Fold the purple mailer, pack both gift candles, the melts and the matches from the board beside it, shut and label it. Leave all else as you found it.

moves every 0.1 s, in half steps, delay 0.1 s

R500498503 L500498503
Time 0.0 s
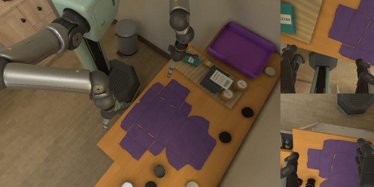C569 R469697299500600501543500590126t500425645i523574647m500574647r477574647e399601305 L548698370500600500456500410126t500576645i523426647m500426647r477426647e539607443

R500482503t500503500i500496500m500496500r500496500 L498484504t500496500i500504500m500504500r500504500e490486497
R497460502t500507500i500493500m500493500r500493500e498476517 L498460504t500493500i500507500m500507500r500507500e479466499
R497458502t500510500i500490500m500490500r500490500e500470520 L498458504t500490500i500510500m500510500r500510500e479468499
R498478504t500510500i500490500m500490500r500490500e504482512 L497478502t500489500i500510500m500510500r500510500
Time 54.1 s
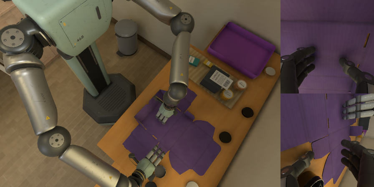C569 R522728255553562558542421545061t500461645i523539647m500539647r477539646e431642263 L539733307504600492572503570055t500536645i523466646m500464647r477464647e546637381

Rt500496500 Li500477502
R505502506 Li500476502
R510500510t500495500 Lt500505501
R514500515 Li500476502
R515500516t500495501 Li500475502
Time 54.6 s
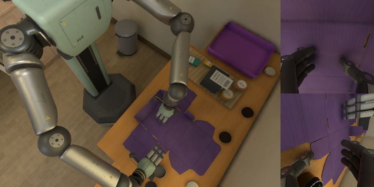C569 R523728256553562558542421545062t500460645i523539647m500539647r477539646e431642264 L539733307504600492572503570055t500536645i523466646m500464647r477464647e546637381

R511496511 Lt500505500
R509490511 Lt500505500
R507486509 Lt500505500i500474502
R505484506t500501500 Lt500505500
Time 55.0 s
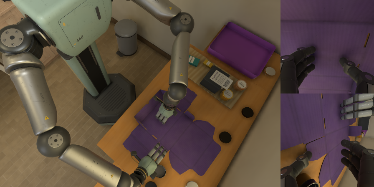C569 R524727258553562557542422546067t500455645i523539647m500539647r477539646e431641263 L539733307504600492572503569056t500537645i523466646m500464647r477464647e546637381

R505482506t500504500
R506482508t500506500 Li500474502
R507480509t500507500
R509478511t500508500
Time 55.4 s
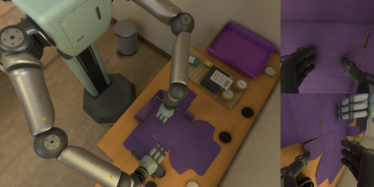C569 R524724258553562557542422546070t500452645i523539647m500539647r477539646e429639262 L539733307504600492572503569058t500539645i523465646m500464647r477464647e546637381

R514474515t500509500 Lt500502501
R519470521t500510500 Li500473502
R525468529t500510500 Lt500501501i500473502
R532472534t500510500 Li500473501
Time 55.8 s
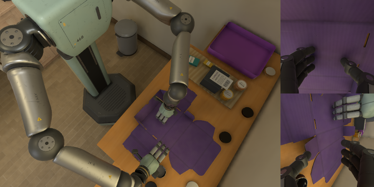C569 R526718259553563557543422546067t500455645i523539647m500539647r477539646e428635261 L539733307504600492572503569058t500539645i523465646m500464647r477464647e546637381

R539480543t500508500
R545488548t500504500 Lt500501500
R547500550t500499500e525504509 Lt500501500
R544512547t500495501 L495536504501500494500
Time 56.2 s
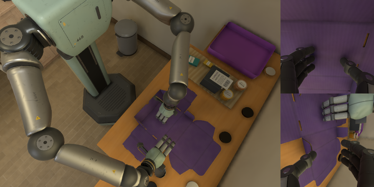C569 R533712267553562558542422546054t500467644i523539647m500539647r477539646e430633261 L539733308505600492572502569057t500538645i523464646m500464647r477464647e546637381

R536524540t500493501
R532534534t500491501 Lt500502501i500476502
R524546524t500489501
R516556518t500487501 Li500477502
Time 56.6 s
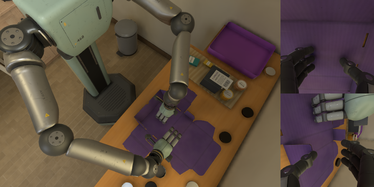C569 R541716277553562558541421546054t500468644i523539647m500539647r477539646e436636264 L539733308504600492572502569056t500537645i523463646m500464647r477464647e546637381

R511540511t500491500
Li500478502
R495492491492500506500t500496500
R484478477481500518500
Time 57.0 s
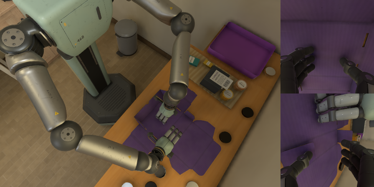C569 R544724279553562558542421545065t500457645i523539647m500539647r477539646e440641268 L539733308505600492572502569056t500537645i523463646m500464647r477464647e546637381

R478478469476500524500 Lt500503501i500479503
R473490468474500525500t500500501
R476502473476500524500t500502500
R482508481482500519500t500504500 Li500479503
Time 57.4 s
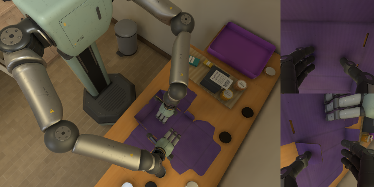C569 R539721273543578546552437557067t500455645i523539647m500539647r477539646e441631266 L539733308505600492572502569056t500538645i523464646m500464647r477464647e546637381

R487510487484500515500
R490512487484500515500 Lt500501501
R493514491484500515500
R495512494485500514500
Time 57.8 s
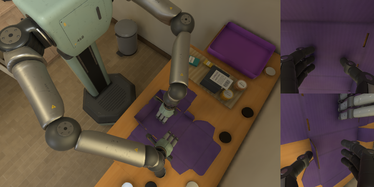C569 R535723269533588535559452565064t500458645i523539647m500539647r477539646e445626268 L539733307505600492572502569057t500538645i523464646m500464647r477464647e546637381

R496514495487500515500 Lt500501500
R496514495484500515500
R498512497484500515500 Lt500501500
R498512497485500514500
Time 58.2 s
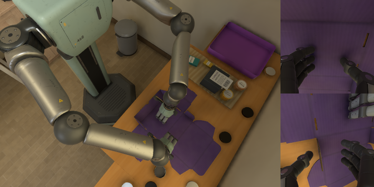C569 R534725268523594525564467570064t500458645i523539647m500539647r477539646e451624272 L539733308504600492572502569057t500538645i523464646m500464647r477464647e546637381

R498512497485500514500
R498512497484500515500
R499508496485500517500
R498502494489500519500 Lt500500501
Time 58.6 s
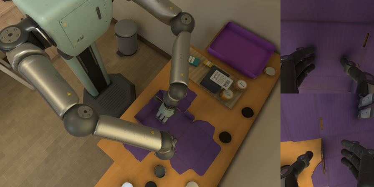C569 R533728267513598513566482573064t500458645i523539647m500539647r477539646e458623278 L539733308504600492572503569057t500538645i523464646m500464647r477464647e546637381

R498500494490500520500 Lt500500501
R499500496490500520500 Lt500500501
R500498497493500513500 Lt500500499
Lt500500499
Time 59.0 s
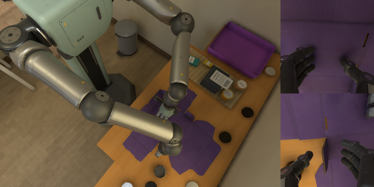C569 R533728266499600505568497573064t500458645i523539647m500539647r477539646e469626290 L539733308504600492572502569056t500538645i523464646m500464647r477464647e546637381

Li500480503
hold
Lt500500501
hold
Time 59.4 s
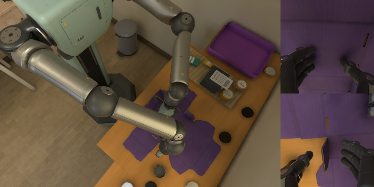C569 R533727265496600504568500573064t500458645i523539647m500539647r477539646e470626292 L539733308504600491572503569057t500538644i523464646m500464647r477464647e547637382

R500502500
hold
R500504497
R500502497
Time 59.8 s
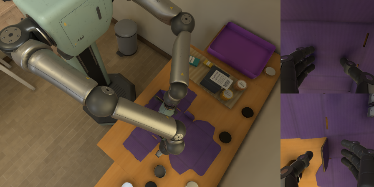C569 R533727265497600504568500573064t500458645i523539647m500539647r477539646e471627292 L539733308504600492572503569056t500538645i523464646m500464647r477464647e546637381

hold
hold
Rt500502500i500498500m500498500r500498501 Lt500499501
Rt500505500i500495500m500495500r500495501
Rr500495500
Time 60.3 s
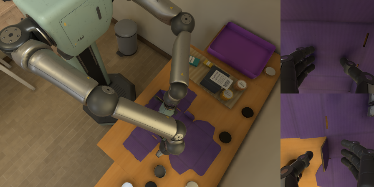C569 R534727265497600504568500573062t500459645i523538647m500539647r477539647e471627293 L539733308504600492572503569056t500538645i523464646m500464647r477464647e546637381

Rt500505500i500495500m500495500r500495500
Rt500505500i500495500m500495500r500495500
Rt500505500i500495500m500495500r500495500
Rt500505500i500495500m500495500r500495500
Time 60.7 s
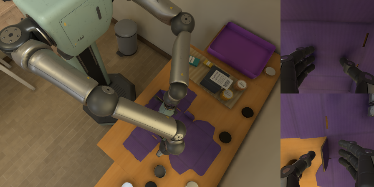C569 R534727265497600504568500573051t500464645i523532647m500533647r477532647e471627293 L539733308504600492572503569056t500538645i523463646m500464647r477464647e546637381

Rt500505500i500495500m500495500r500495500
Rt500505500i500495500m500495500r500495500
Rt500505500i500495500m500494500r500495500 Lt500500499
Rt500506500i500495500m500494500r500495500
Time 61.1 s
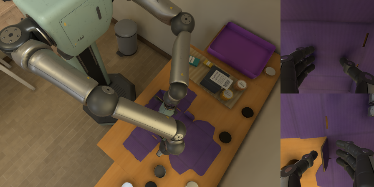C569 R534727265497600504568500573040t500469645i523527647m500527647r477527647e471627293 L539733308504600492572503569056t500538645i523463646m500464647r477464647e546637381

Rt500506500i500495500m500494500r500495500
Rt500506500i500495500m500494500r500495500
Rt500506500i500495500m500494500r500495500
Rt500506500i500495500m500494500r500495500 Lt500499501
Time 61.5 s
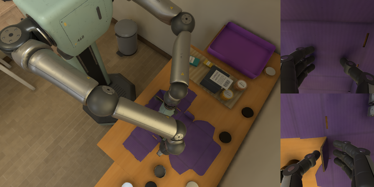C569 R534727265497600504568500573027t500476645i523521647m500520647r477521647e471627293 L539733308503600491572503569056t500538644i523464646m500464647r477464647e547637382

Rt500506500i500495500m500494500r500495500
Rt500506500i500495500m500494500r500495500
Rt500506500i500494500m500494500r500495500
Rt500506500i500494500m500494500r500494500
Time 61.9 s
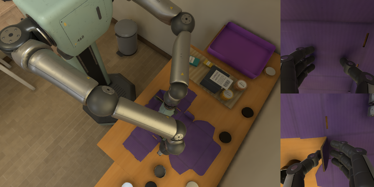C569 R534727265497600504568500573014t500482645i523515647m500513647r477515647e471627293 L539733308504600492572503569056t500538645i523464646m500464647r477464647e547637382

Rt500506500i500494500m500494500r500494500
Rt500506500i500494500m500494500r500494500
Rt500506500i500494500m500495500r500494500
Rt500502499i500497499m500498499r500497499 Li500481503
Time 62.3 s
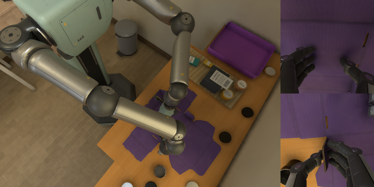C569 R534727265497600504568500573001t500488645i523509647m500507647r477509647e471627293 L539733308504600492572503569056t500538645i523464646m500464647r477464647e546637381

Rt500508496i500497498m500495497r500497498
R496502501t500514492i500494496m500491495r500494496
R491500505499500498500t500518490i500492496m500489495r500492496e489496483
R485492510495500497500t500517491e472486461
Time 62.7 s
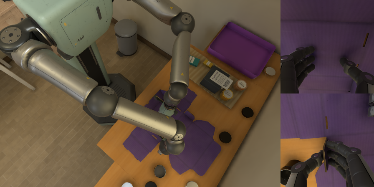C569 R533727266497600503568500574000t500490644i523506646m500506646r477507646e471627293 L539733308504600492572503569056t500538645i523464646m500464647r477464647e546637381

R480488516493500495500r500492497e456480448
R474486523494500492500m500489495e446480438
R468488530491500489500e441476434
R460494536489500489500 L495536504
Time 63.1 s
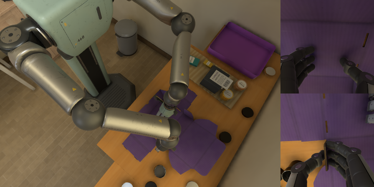C569 R530725269503600498568500574000t500490644i523506646m500506647r477506645e462623281 L539733308504600492573503569056t500538645i523464646m500464647r477464647e546637381

R456506542487500487500 Li500481503
R456518542490500487500
R461530538495500494500 Li500481502
R468538530
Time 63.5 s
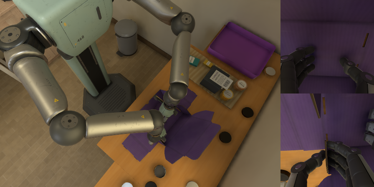C569 R522727276513598488568500574000t500491644i523506646m500506646r477506645e450620270 L539733308504600492573503569056t500538645i523463646m500464647r477464647e547637382

R481538518501500502500
R491538507
R494536502
R499532498i500490496m500488495r500494498 Li500482503
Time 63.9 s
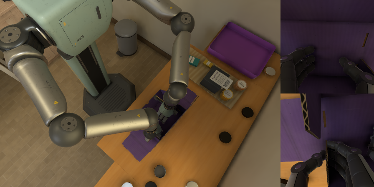C569 R519732279514598488567500574000t500491643i523507646m500506646r477506645e448624269 L539733308504600492573503569056t500537645i523463646m500464647r477464647e546637381

Ri500491496m500490496r500493497
Li500483503
Lt500501501
hold
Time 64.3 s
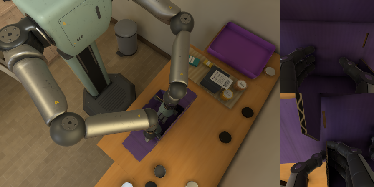C569 R519733279514598488568500574000t500491643i523507646m500506646r477506645e448625270 L539733308504600491573503569056t500537645i523463646m500464647r477464647e546637381

Rt500514494i500493497m500491496r500494498 L497524502501498494500t500503500i500481502m500498500r500497500
R498524497t500511496i500494498m500493497r500496499 L501486504498496501500t500505500i500478502m500496500r500496500
R496526498t500509497i500495499m500494498r500497499 L505444506495496507500t500506500i500478501
R496528498t500508497i500496500r500498499 L509406505492496509500t500503500i500498499e532450534
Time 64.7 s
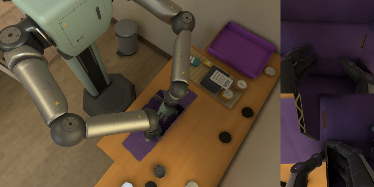C569 R520734279513599489568499574000t500491644i523507645m500506646r477505645e448625270 L539730308502600491572505570060t500540645i523447649m500462647r477462647e547637383

R496530498t500507497i500497500m500495498 L513402513490496513500i500513499e536434546
R495530497i500498501m500496499r500499500 L525422529486498518500i500515499
R495532497t500507497 L536448546482500522500i500511499
Rt500507498 L544472557478500527500
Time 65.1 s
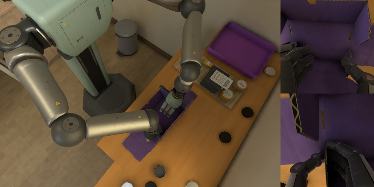C569 R520734279513599489568499574000t500489644i523506643m500505646r477505645e449625270 L543711313491598481569519570064t500542645i523456647m500460647r477461647e555626394

L548486564477500528500
Ri500499502m500497499 L548492564478502527500
Rt500507498 L547492563478502527500
L548498561477500526500
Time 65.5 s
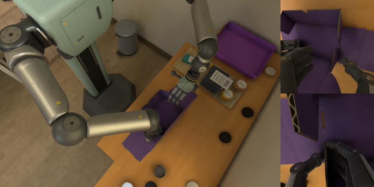C569 R520734279513599489568499573000t500489644i523506643m500505646r477505645e449625270 L553707326472590465563544564064t500542645i523460647m500460647r477461647e562629420

L551510565477500526500
L553526565478502527500
Rt500506498 L558540564480502526500
L560554560480500523500
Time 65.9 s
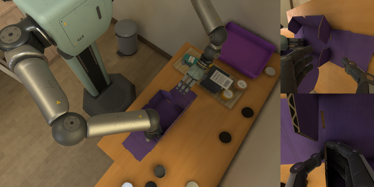C569 R520734279513599489568500573000t500489644i523506643m500505646r477505645e449625270 L564710341455575451553566554064t500542645i523460647m500460647r477461647e562634439

L554560552482500519500
L537556537488500514500
L520548520493500508500
L507542505
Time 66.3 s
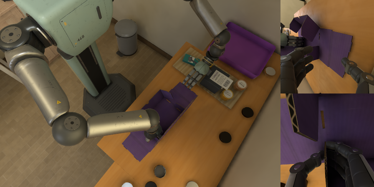C569 R520734279512599489568500573000t500489644i523505643m500505646r477505645e449625270 L574722351446563443543578545064t500542645i523460647m500460647r477461647e560640438

L498530497498500501500
L496516495
Lt500501500
hold
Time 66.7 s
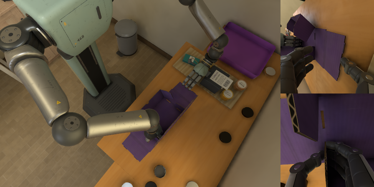C569 R520734279513599489568499573000t500489644i523505643m500505646r477505645e449625270 L574727351446561442542579544061t500539645i523460647m500460647r477461647e560643435

Lt500504500
Rt500509497i500498502m500496498
Rt500515494i500495501m500493497r500495498 L492502493t500505501
Rt500518492i500493500m500491496r500494497 L489502489t500506501
Rr500494497 L486502485
L486502485t500507500
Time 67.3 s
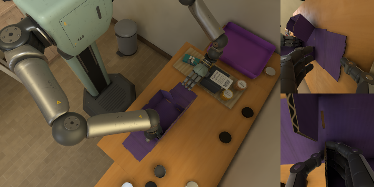C569 R520734279512599489568499573000t500489644i523505643m500505646r477504645e449625270 L573727350446561443543579544061t500539645i523460647m500460647r477461647e560643435

L485502487
L483500485
L485498487
L487494487
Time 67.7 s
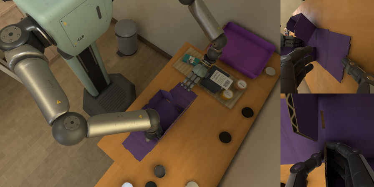C569 R520734279512599489568500573000t500489644i523505643m500505646r477504645e449625270 L572726349447562443543578545065t500543644i523460647m500460647r477461647e560643436

L489492489
L490490490t500499501
L491490492t500497501
L491488492t500494501
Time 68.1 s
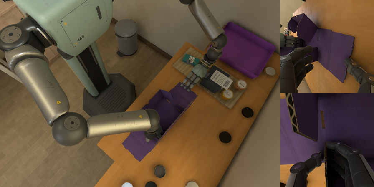C569 R520734279512599489568500573000t500489644i523505643m500505646r477504645e449625270 L571725348446562443543578545071t500549645i523460647m500460647r477461647e560643437

L493488491t500492501
L493490491t500490501
L493492491t500488501
L491494489t500487500
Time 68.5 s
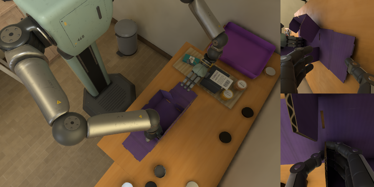C569 R520734279512599489568500573000t500489644i523505643m500505646r477504645e449625270 L571723348446562443543578545072t500549645i523460647m500460647r477461647e560642438

L491494489t500486500
Lt500485499
L489496489t500485499
L487494487t500485499
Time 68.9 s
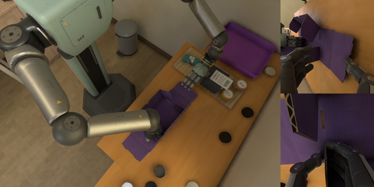C569 R520734279512599489568500573000t500489644i523505643m500505646r477504645e449625270 L571722348447563443543578545068t500546645i523460647m500460647r477461647e560642438

Lt500485499
L489494486
L488494484t500486499
L486494483
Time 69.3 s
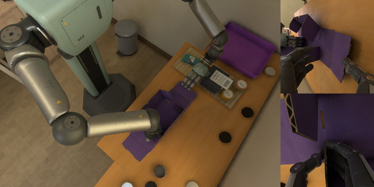C569 R520734279512599489568500573000t500489644i523505643m500504646r477504645e449625270 L571721349447563443543578546064t500542645i523460647m500460647r477461647e560641439

L485492484
L484492482
L484492482
L484492482
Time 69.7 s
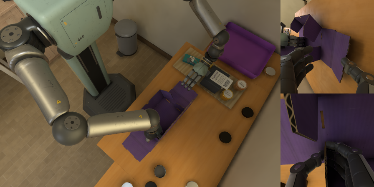C569 R520734279512599489568500573000t500489644i523505643m500504646r477504645e449625270 L571720348447563443543578546062t500540645i523460647m500460647r477461647e560641439

L482492481
L481492479t500491500
L481490479
L477488474t500493500
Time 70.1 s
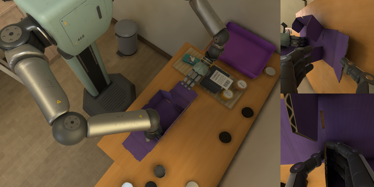C569 R520734279512599489568500573000t500489644i523505643m500504646r477504645e449625270 L571718348447563443543577546060t500538644i523460647m500460647r477461647e560640440

L470482468t500495501
L464476460t500498501
L460482455t500503502
L468484466t500507502
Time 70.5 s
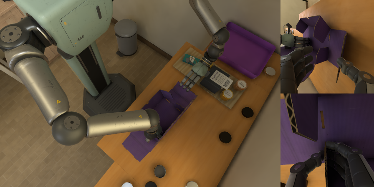C569 R520734279512599489568499573000t500489644i523505643m500505646r477504645e449625270 L566713343447563443543578545052t500530644i523460647m500460647r477461647e560639440

L502484503t500509502
R492530496 L537488537t500509501
L557514557t500506500
L552546553t500504499
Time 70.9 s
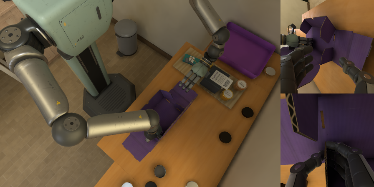C569 R520734279512599489568499573000t500489644i523505643m500505646r477504645e449625270 L567710344446562443543579544059t500537646i523460647m500460647r477461647e560638441

L531574529
L501582502
L472554471
L457516455502500499500e498512494
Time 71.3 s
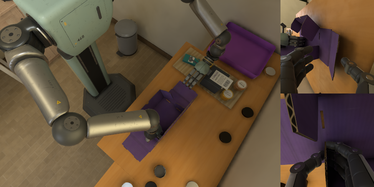C569 R520734279512599489568499573000t500489644i523505643m500505646r477504645e449625270 L574723351445561443542579544063t500541645i523460647m500460647r477461647e560642436

L458484456
L467464465502494499500
L473452468500482500500
L473442468500470500500
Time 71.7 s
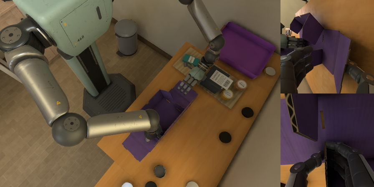C569 R520734279512599489568499573000t500489644i523505643m500505646r477504645e449625270 L566722342447562442542579545064t500542645i523460647m500460647r477461647e559644438

L472440464500464500500
L467442457500462500500
L460452452500462500500
L458462449498462501500t500498500
